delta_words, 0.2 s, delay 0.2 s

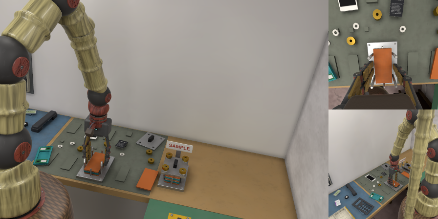R -165 836 1119, 0 100 0, 98 0 -18, 62. Base. Camera 883, 6 47 88, 99 -12 0

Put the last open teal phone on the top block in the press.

R left 1 up 8 open 3 B500500500
